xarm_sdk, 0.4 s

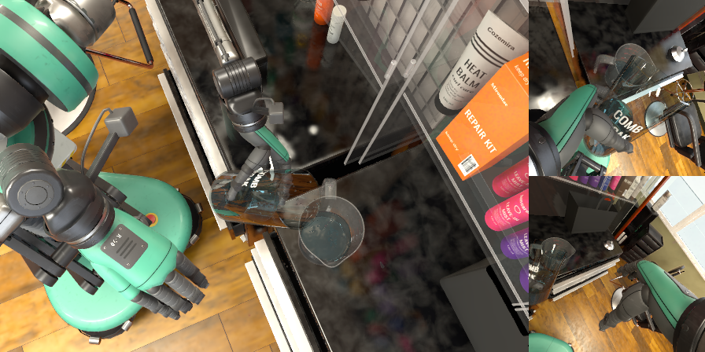R 426 72 386, 0 0 -100, 100 0 0, 96, tips 15 -12 123, 21 106 124, 4 106 125, -13 107 122, -28 104 102. L 438 258 160, 24 -82 -51, -58 -54 61, 94, tips 13 9 123, 20 -100 125, 4 -98 125, -13 -98 121, -28 -92 108. Camera 577 78 1030, -17 24 -96, 81 59 1
right.set_servo_cartesian([425.6, 71.7, 385.8, -179.9, 0.0, 90.0])
right.set_gripper_position(850)
right.move_thumb(14.9, -12.0, 123.1)
right.move_index(21.1, 105.6, 124.2)
right.move_middle(3.9, 106.3, 125.3)
right.move_ring(-12.6, 106.7, 121.6)
right.move_little(-28.2, 104.3, 102.2)
left.set_servo_cartesian([438.0, 257.7, 159.9, 130.2, -37.5, -11.1])
left.set_gripper_position(829)
left.move_thumb(13.0, 9.4, 123.5)
left.move_index(20.2, -100.0, 125.0)
left.move_middle(4.0, -98.3, 125.2)
left.move_ring(-12.6, -98.1, 121.2)
left.move_little(-27.6, -91.9, 108.2)

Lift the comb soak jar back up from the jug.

right.set_servo_cartesian([425.0, 71.2, 385.9, -180.0, 0.0, 90.0])
left.set_servo_cartesian([434.3, 257.0, 160.5, 131.2, -38.9, -11.7])
left.set_gripper_position(697)
left.move_thumb(16.2, -39.3, 124.4)
left.move_index(20.2, -74.0, 127.7)
left.move_middle(4.4, -77.2, 123.9)
left.move_ring(-12.3, -89.9, 122.1)
left.move_little(-27.5, -91.5, 108.8)
